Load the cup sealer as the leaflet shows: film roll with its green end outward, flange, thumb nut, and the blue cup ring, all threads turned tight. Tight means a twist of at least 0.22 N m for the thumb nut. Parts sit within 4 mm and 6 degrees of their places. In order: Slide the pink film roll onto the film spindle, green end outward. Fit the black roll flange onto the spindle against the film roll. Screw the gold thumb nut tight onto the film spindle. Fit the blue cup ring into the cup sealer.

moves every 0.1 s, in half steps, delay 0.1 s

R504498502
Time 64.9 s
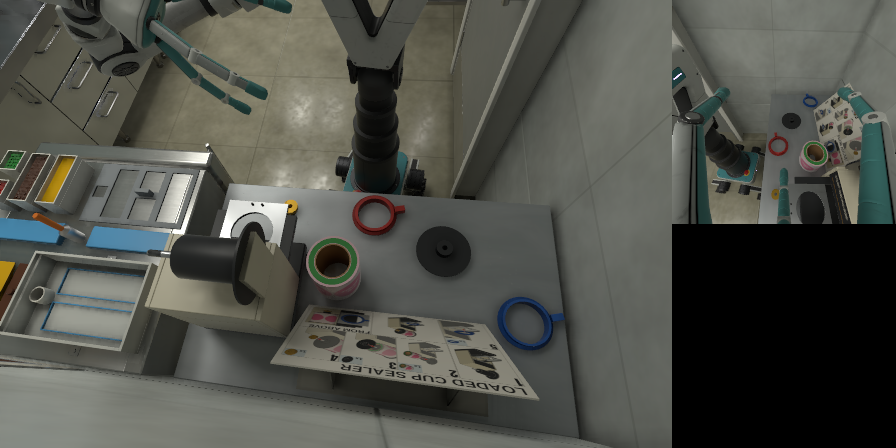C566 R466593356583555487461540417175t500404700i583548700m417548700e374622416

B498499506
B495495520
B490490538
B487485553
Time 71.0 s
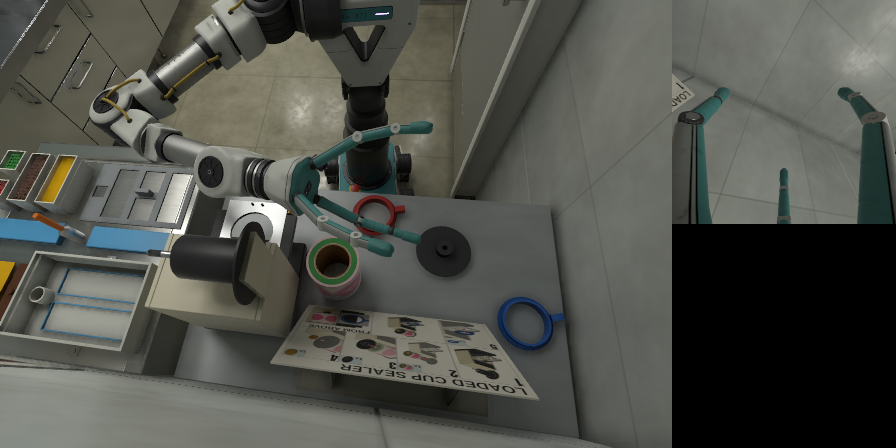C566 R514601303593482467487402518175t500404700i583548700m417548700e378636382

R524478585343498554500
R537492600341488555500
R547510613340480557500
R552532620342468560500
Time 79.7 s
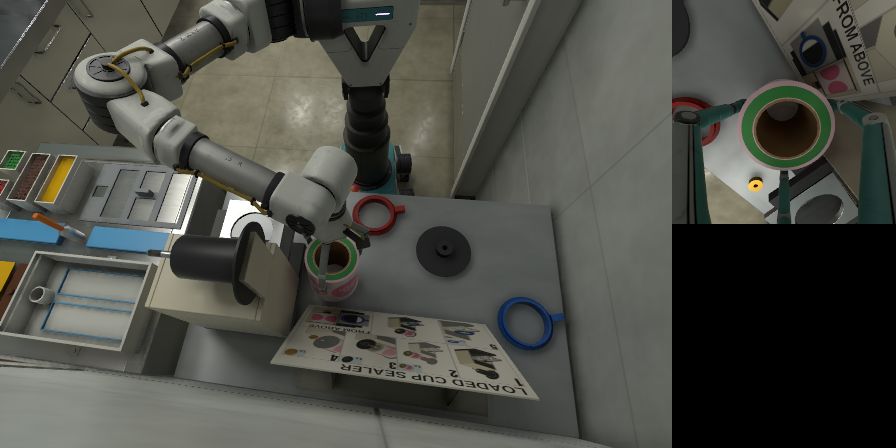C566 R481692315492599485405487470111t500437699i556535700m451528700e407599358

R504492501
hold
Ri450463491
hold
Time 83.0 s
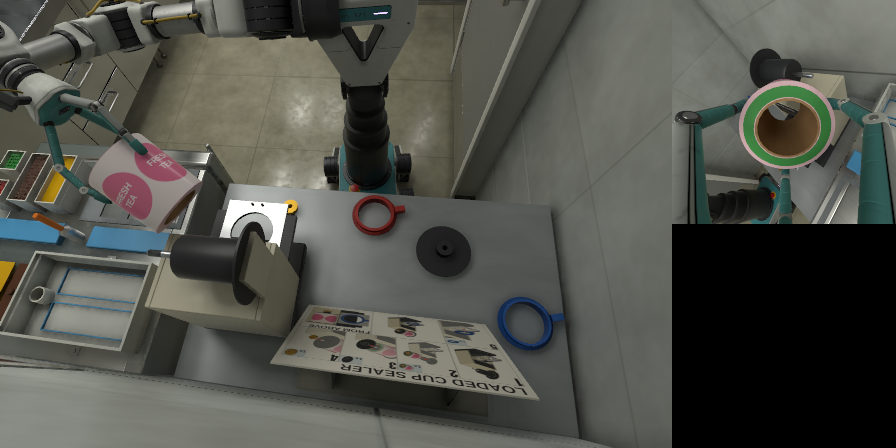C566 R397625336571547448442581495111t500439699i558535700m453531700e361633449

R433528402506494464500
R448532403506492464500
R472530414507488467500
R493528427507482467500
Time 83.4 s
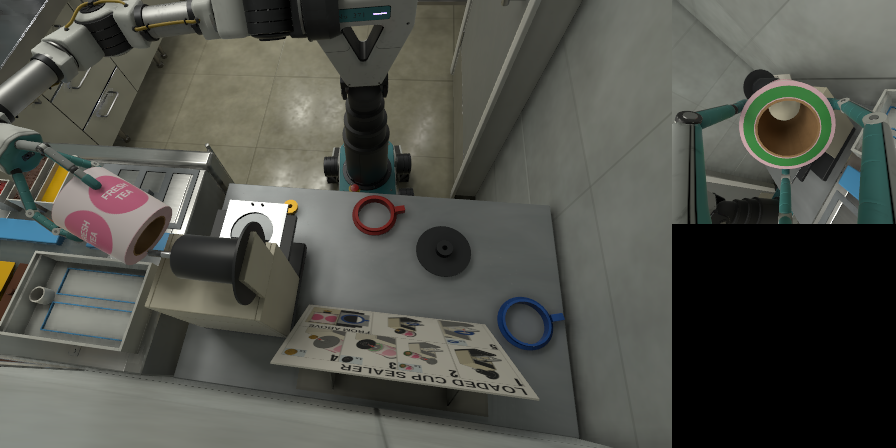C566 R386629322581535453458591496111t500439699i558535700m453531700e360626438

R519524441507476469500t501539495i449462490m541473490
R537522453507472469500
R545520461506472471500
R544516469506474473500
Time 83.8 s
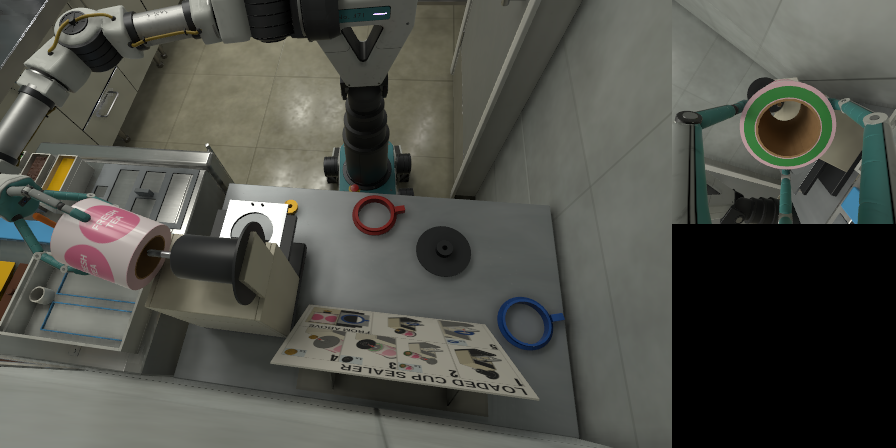C566 R388634310593520468478598497111t500440699i558537700m453532700e363619414

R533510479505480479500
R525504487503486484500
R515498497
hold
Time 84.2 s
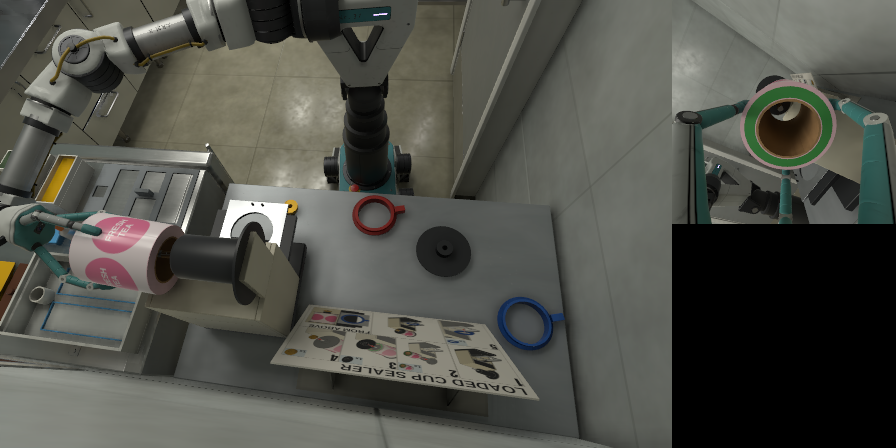C566 R393636306597510479489599498111t500441699i558537700m453532700e366620404

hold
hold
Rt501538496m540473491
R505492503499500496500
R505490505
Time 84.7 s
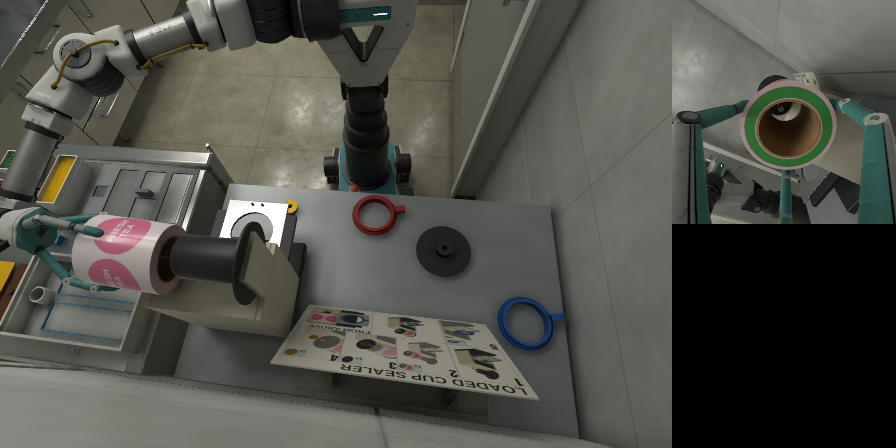C566 R393636306598509480491600499111t500441699i558537700m453532700e366620402

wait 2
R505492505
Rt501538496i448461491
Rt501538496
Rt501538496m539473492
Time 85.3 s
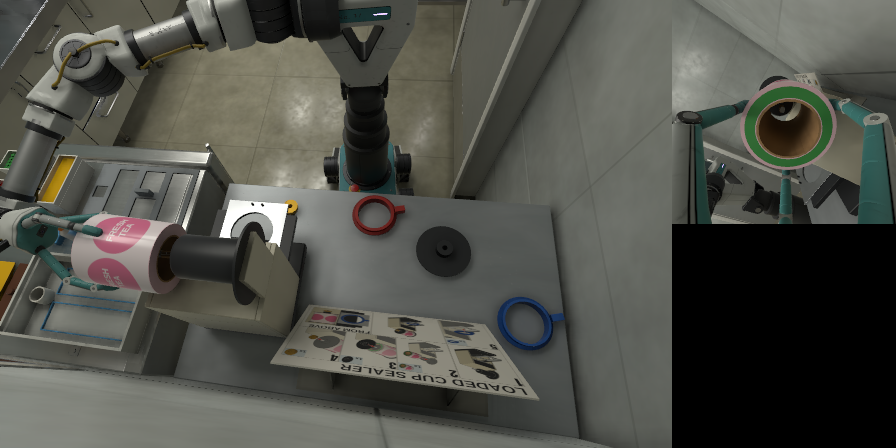C566 R393636306598508480492600498111t500441699i557537700m452532700e366621403

Rt501538496
R509492504499500496500t501538496
R516492503499498494500t501538496
R524492503498496491500t501538496
R533494501498496489500t501538496
R543494499498496489500t501538496m539474492
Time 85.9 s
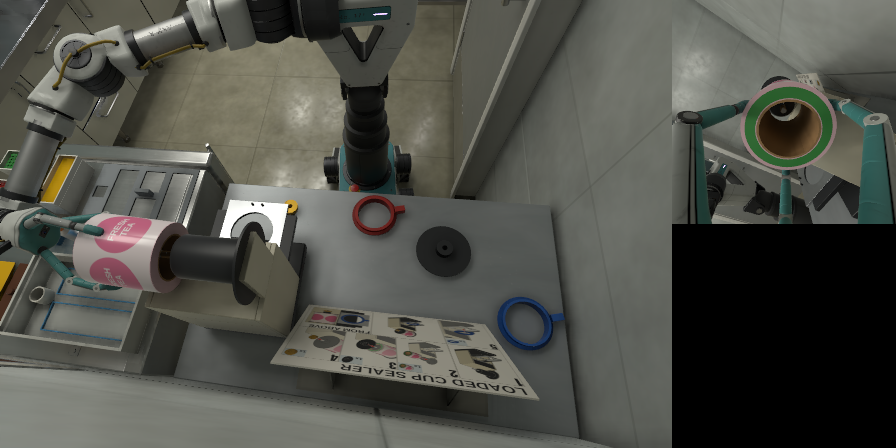C566 R395636306598505481494600498111t500441699i557538700m452532700e366621402

R553492499t501538496
R564492498t501538496
R575492496t501538496
R583494494t501538496
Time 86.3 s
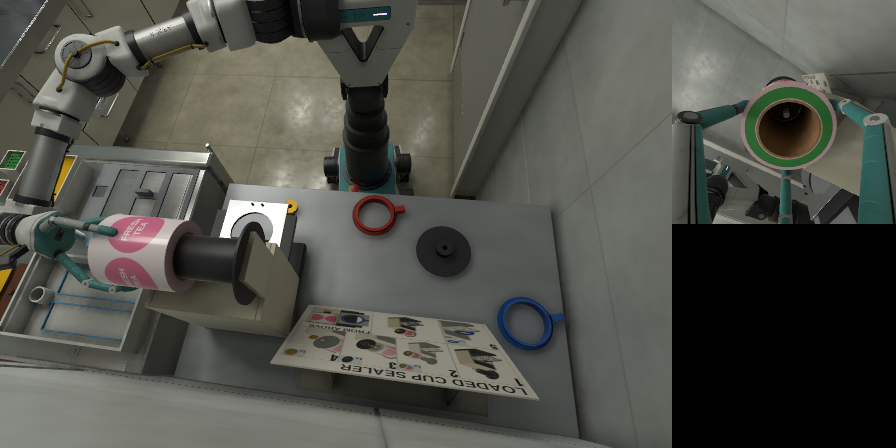C566 R403635305598502482498600498111t500441699i557538700m452532700e366621404

R588494493t502538496
R590494493t502538496
R586494492t502538496
R577494494t502538496
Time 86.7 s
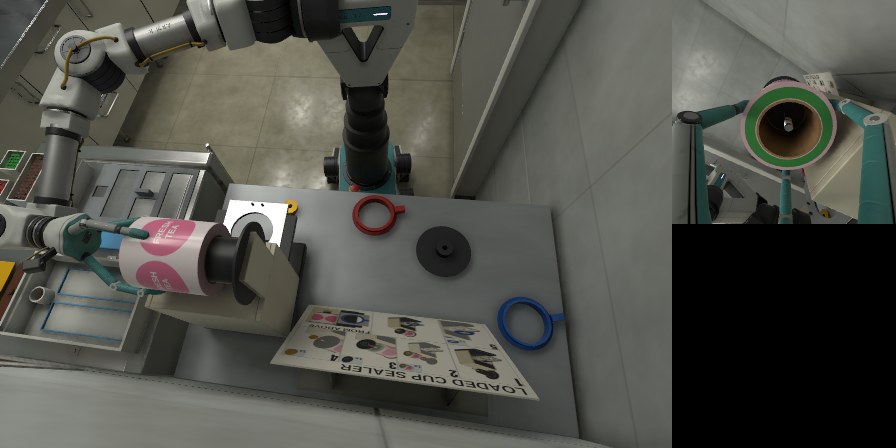C566 R418635303598502482498600498111t500441699i557538700m452532700e365622406

R562494497t502538496
R545494500t502538496m538475493
R531494501t502538496
R520494502t502538496
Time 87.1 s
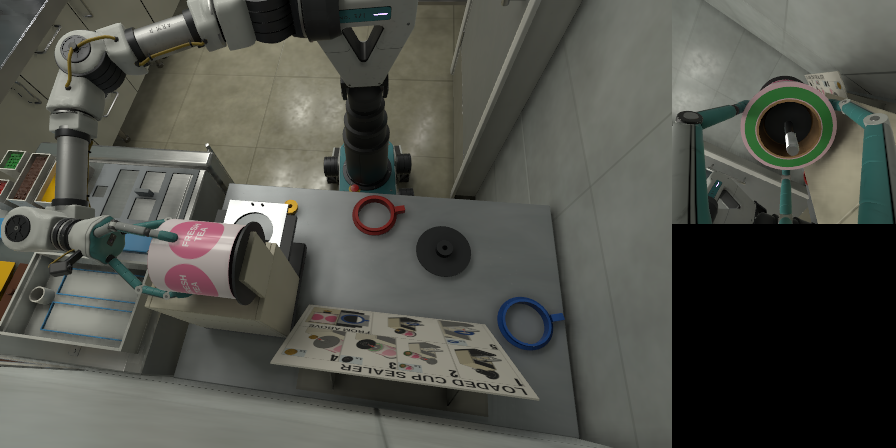C566 R427635302598502482498600498111t500441699i557538700m452533700e365622406

Rt502538496
Rt502538496
Rt502538496
Rt502538496
Rt502538496m537475493
Rt502538496
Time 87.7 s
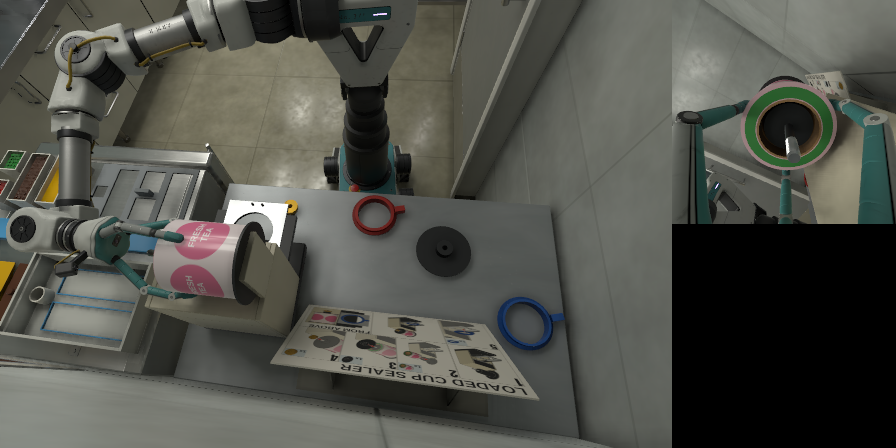C566 R429635302598502482498600498111t500441699i557538700m452533700e365622406

R507496504500500500500t501529498i460471496m528481496
Rt501510500i487490501m510494500
Rt500499500i501500500m499500500
Ri501500500m499500500
Rt500498500i501500500m498500500
Rt500497500i500499501m498500500
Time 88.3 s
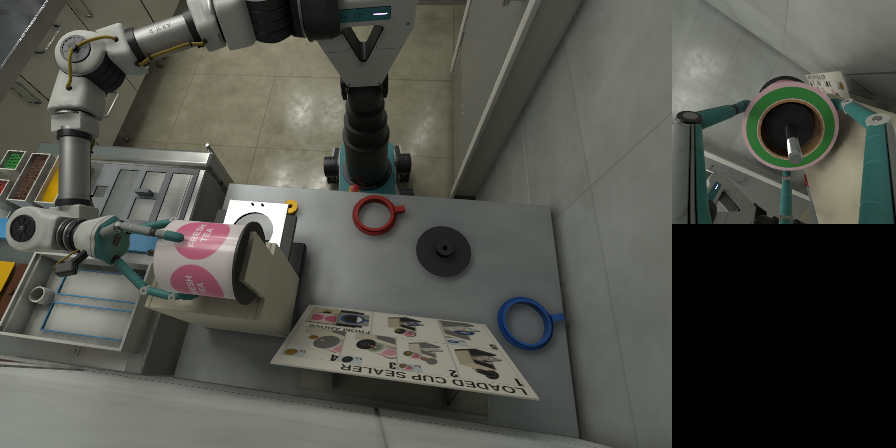C566 R429635302598502482498600498116t500440699i561541699m451535700e365622406

Rt500493500i503500501m494502500
Rt500489500i508501500m490503500
Rt500492500i507500500m491502500
Ri503499500m495500500
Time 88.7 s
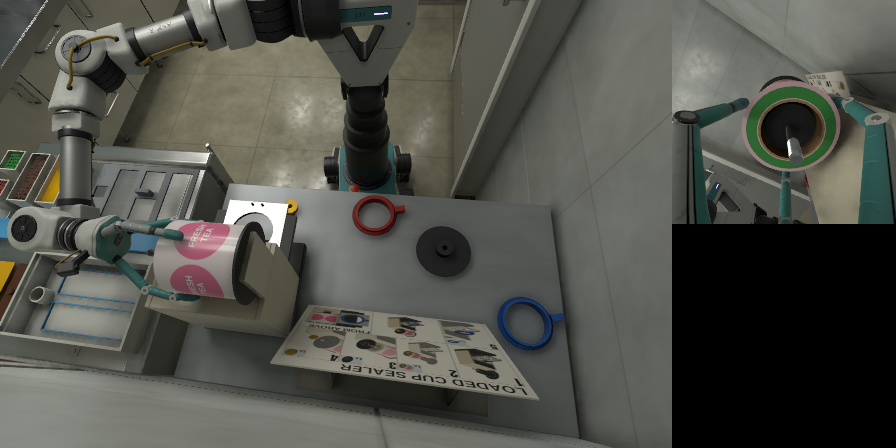C566 R430635302598502482498600498129t500432699i565541700m444536700e365622406

Ri498498500m498499500
Ri497497500
R499496504i496497500
R493496505i496497500
R482496506i496498500
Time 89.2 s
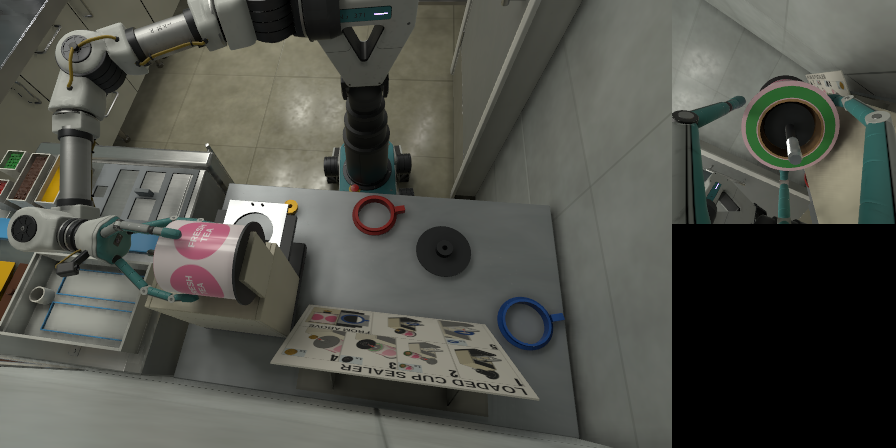C566 R429635302598502482498600498132t500429699i564537700m439536700e365622406

R466496507
R446496511
R430496513i498498500e502500490
R418496517i497498500e504498493
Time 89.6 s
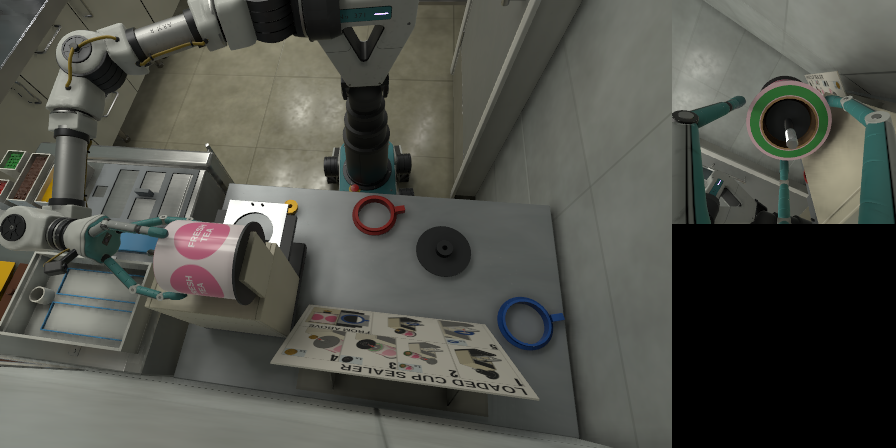C566 R423635303598502482498600498131t500429699i563537699m439536700e365622406

R423498524499502504500
R435500533496502507500t500504501i497498500m502499500
R464504554495504515500t500510501i494496500m507496500
R494506574491508523500t500513500i490494500m510494500
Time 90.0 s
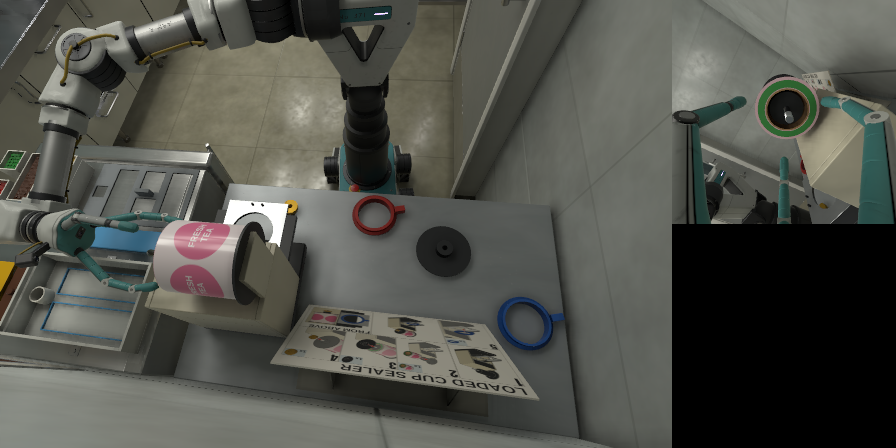C566 R409636308598505481494600496121t500434700i558533699m442534700e364622410

R528510596489510530500t500511500i489494500m510494500
R551514613486512536500t500511500i489494500m510494500
R566518621485514540500t500512500i489494500m510494500
R572518620485514542500t500512500i489494500m510494500e502544652
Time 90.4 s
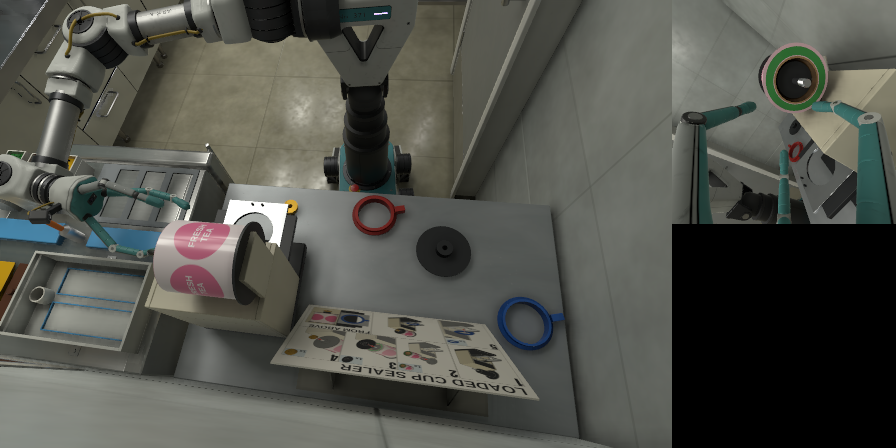C566 R415640324594522473475596491089t500450700i544525699m455526700e360625434

R580520612487512542500t500512500i490494500m510494500
R588522595487510542500t500511500i490494500m510494500
R602528567489506541500t500505500i496497500m504497500
R613530545491502541500t500503500i496498500m504497500
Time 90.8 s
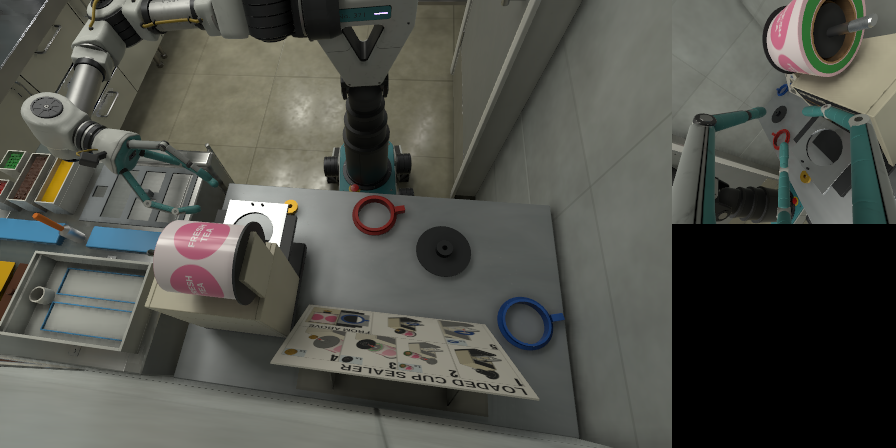C566 R426645339585539465454588486063t500464700i532519699m466520700e361631451

R624534523493500540500t500504499i496498499m505497499
R631536510495498540500t500512497i487492497m514492497
R634538505495498540500t500502500i499499500m502499500
R636538503495498540500t500496501i504502501m497502501
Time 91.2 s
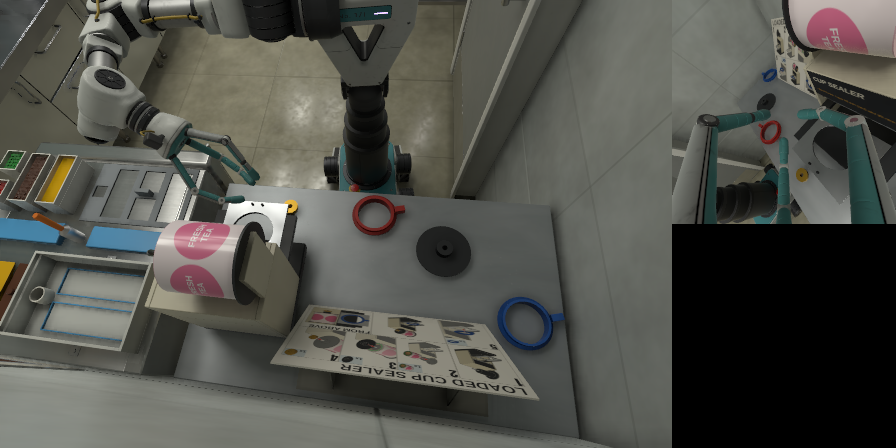C566 R449653343572558463433572483042t500472698i524513698m476514698e361628450

R636538503494498538500
R636536503494498538500
R636538503494498538500e514444331
R636538503495500540500e535424303
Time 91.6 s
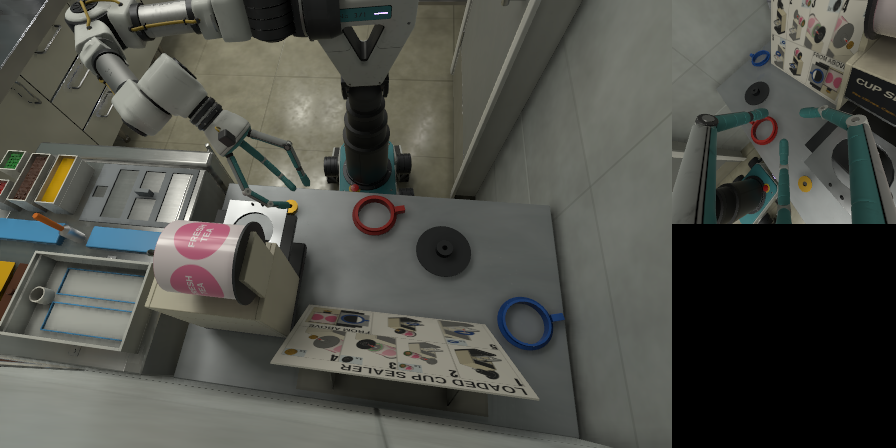C566 R468660343560570462420557481055t500466699i530517699m471517699e360623434

R638538504495500540500e566406283
R636540503495500540500e601404272
R635538501494500538500e635416274
R635540501496498538500
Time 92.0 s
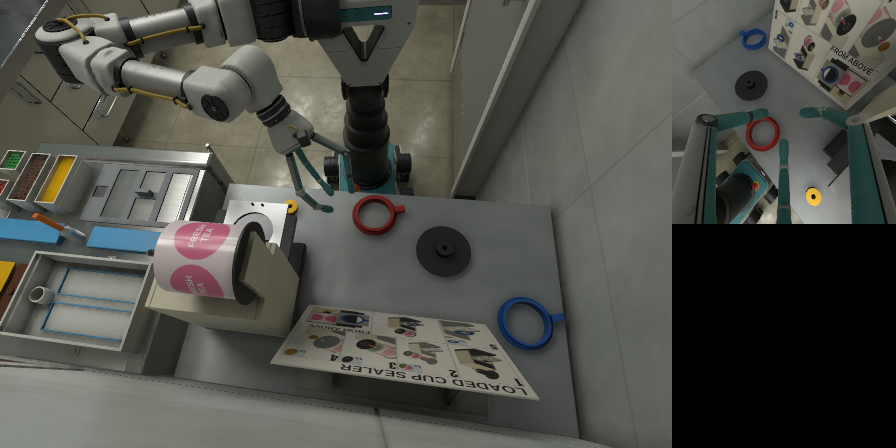C566 R489668343543581461410537479056t500466699i530517699m471517699e370608397

R632542496501496535500
R631548492505492534500
R627554483512488531500
R622560473518482529500
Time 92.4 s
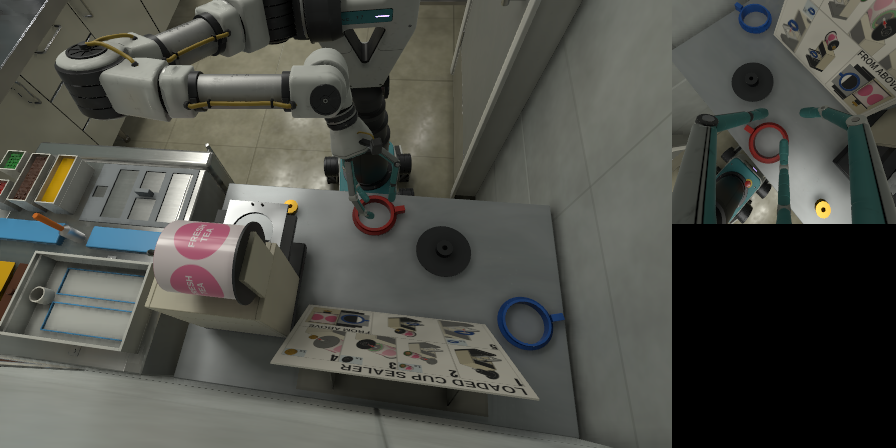C566 R512678341524590464404516475056t500466699i530517699m471517699e409596357

R618564464525480526500e652530423
R615568460529480525500e643540437
R616568458529478525500
R615570460530478523500
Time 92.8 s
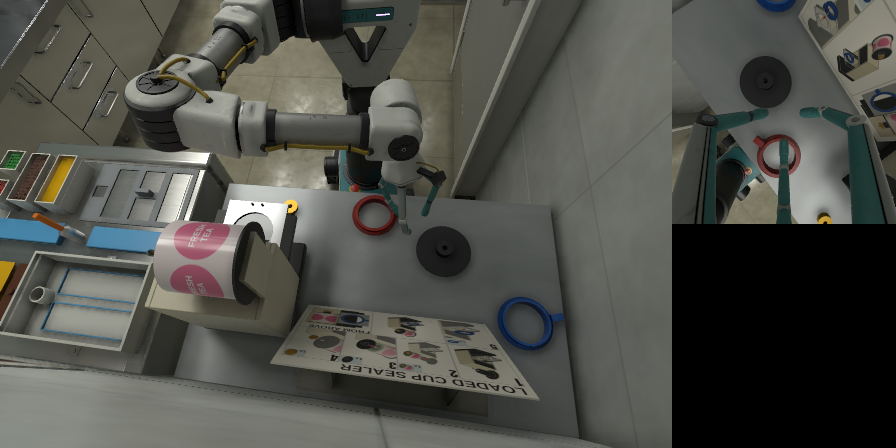C566 R529688336514597479406507468056t500466699i530517699m471517699e429599347

R609568462528480521500
R595566468525484518500
R573556475517488514500
R550546484510490508500
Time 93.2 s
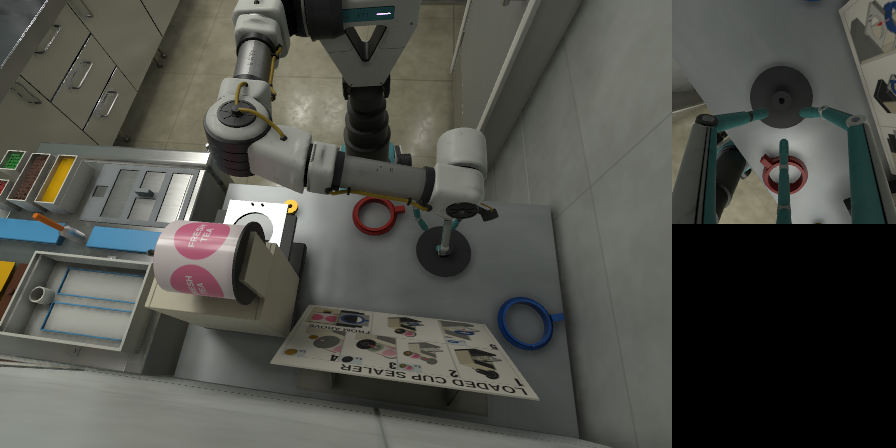C566 R547701330502600498410501457056t500466699i530517699m471517699e459612341

R528532492
R511520496
R502510498
R500504502500500500500
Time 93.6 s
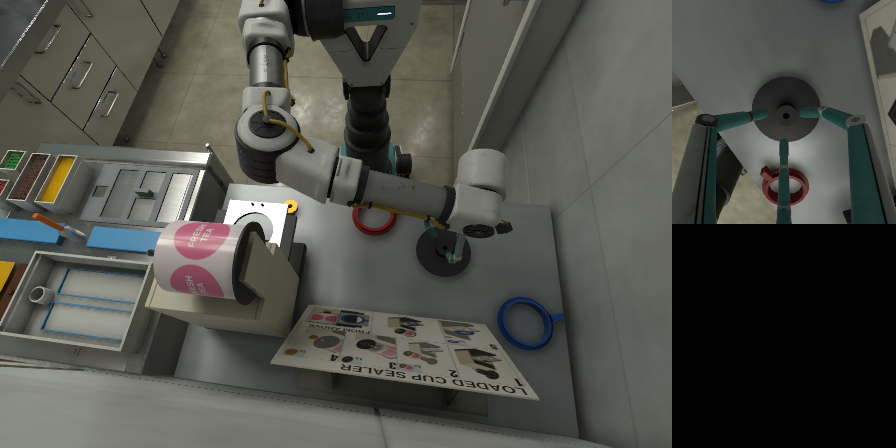C566 R550706329500600500411500455056t500466699i530517699m471517699e463616341

R502500502
hold
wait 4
R500502500
R498502500
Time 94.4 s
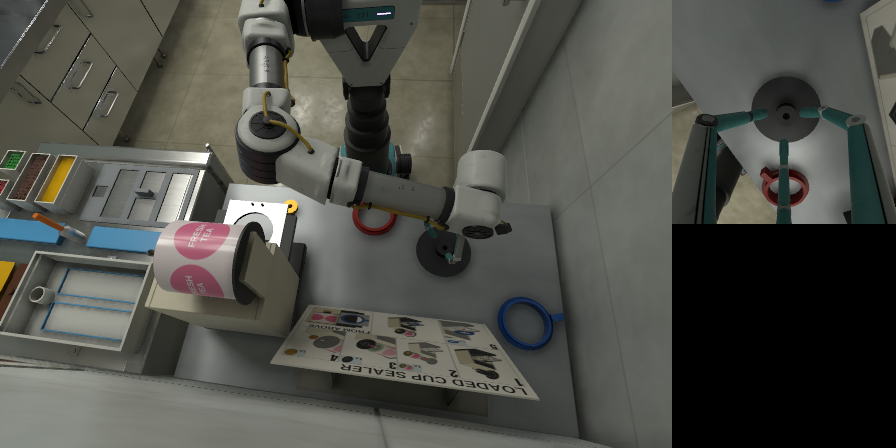C566 R550706329500600500411500455056t500466699i530517699m471517699e463616341

hold
hold
hold
R502500502
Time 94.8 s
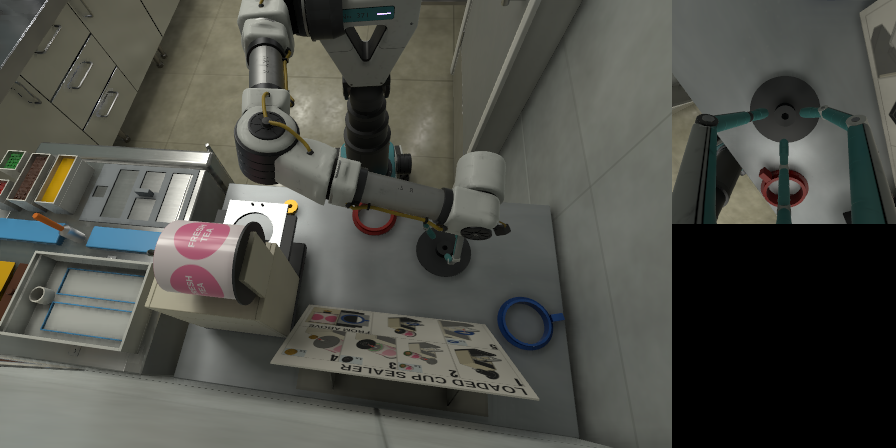C566 R550706329500600500411500455056t500466699i530517699m471517699e463616341

R502504502
R502510500
R502520500
R502528500
R502534500
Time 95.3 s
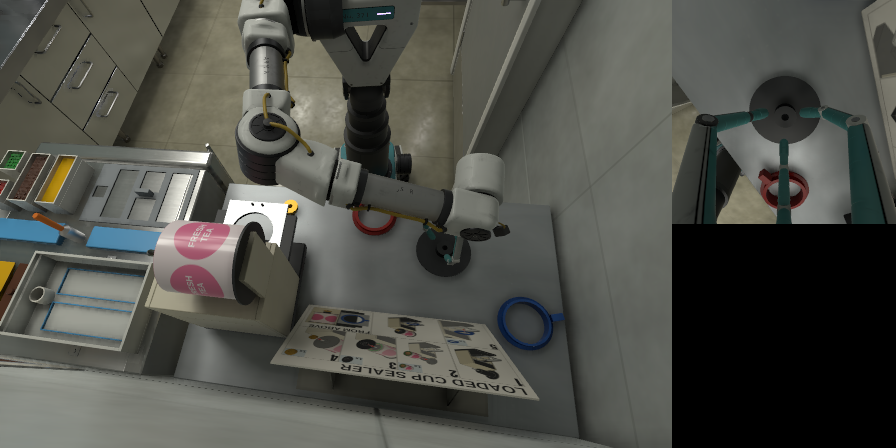C566 R550709329500600500411500455056t500466699i530517699m471517699e463618341

R502536500
R502530500
R502522500
hold
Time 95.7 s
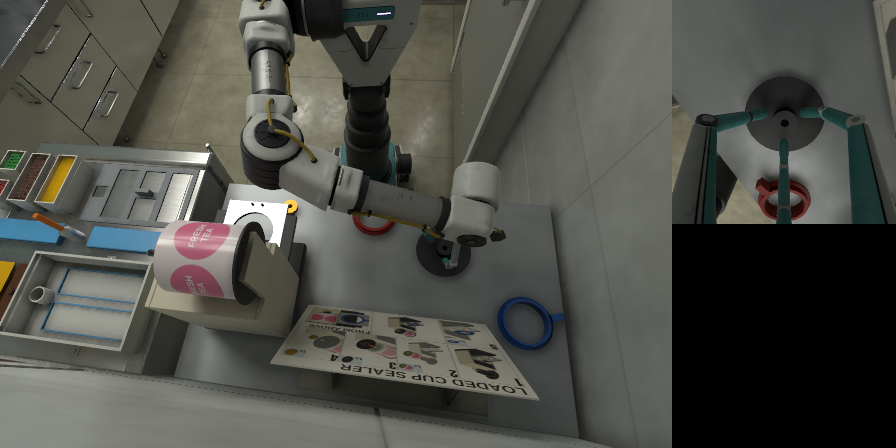C566 R550714329500600501411500455056t500466699i530517699m471517699e464621341

hold
hold
Rt500502500i498499500m502499500
Rt500508500i493496500m507496500
Rt500512500i490495500m510494500
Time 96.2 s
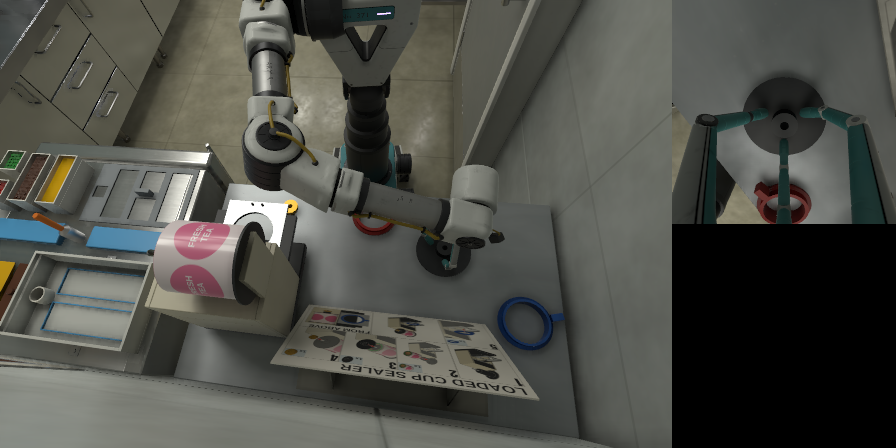C566 R550716328500600500411500455053t500468699i529516699m472516699e464622341

Rt500510500i491495500m509495500
Rt500506498i492496498m508495498
Rt500512496i483489494m516491494
Rt500518494i477486491m522487491
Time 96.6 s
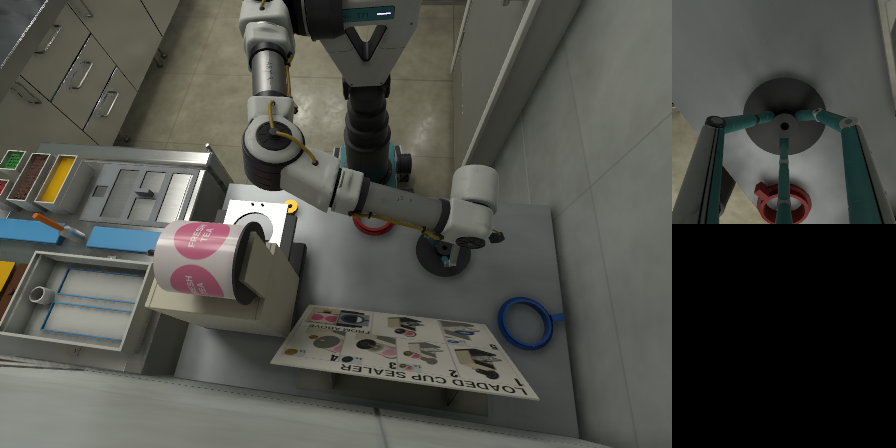C566 R550716328500600500411500455035t500476699i522513699m480511699e464622341

hold
Rm521488492
Rt500516495
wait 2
R502494502
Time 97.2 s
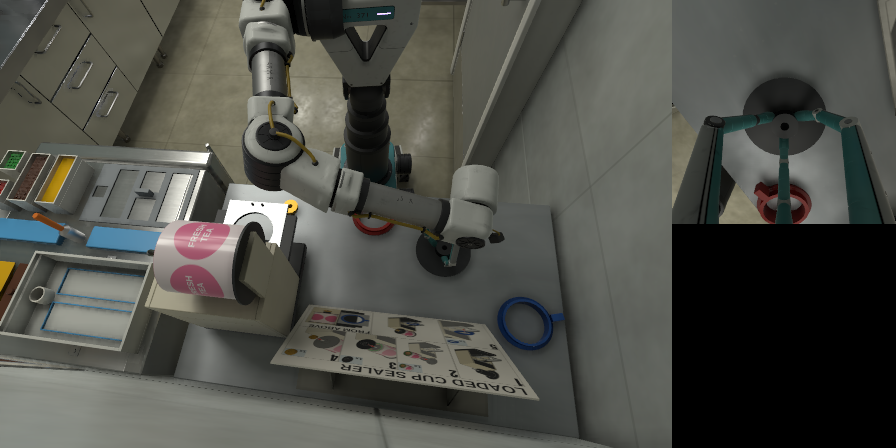C566 R550716328500600500411500455033t500478698i521512699m481511699e464622341

R502490502
R502480502
R502472502
R502466500
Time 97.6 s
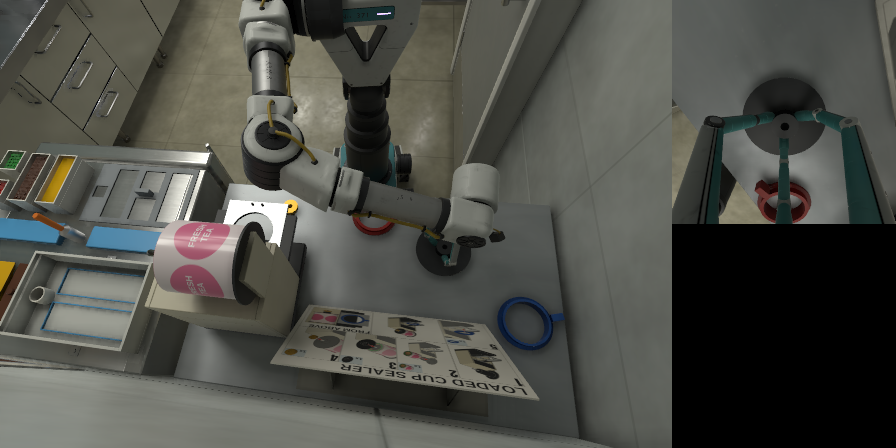C566 R550714329500600500411500455033t500478698i521512699m481511699e464621341

R502466500
R500470500t500519494i474484489m524486490
R500478502t500521493i471482488m528485489
Rt500524491i468480485m531483486
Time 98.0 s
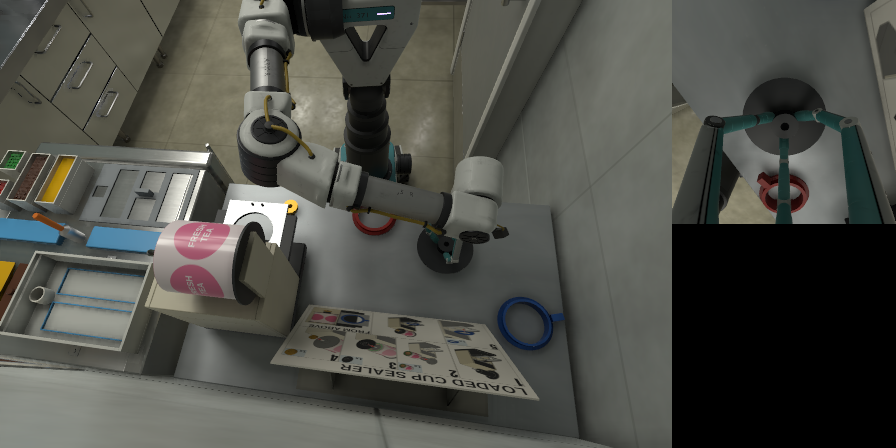C566 R550709328500600500411500455033t500478698i521512699m481511699e463618341

Rt500524492
Rt500523492m530482486
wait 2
R493492503498500502500
R478486506496502501500
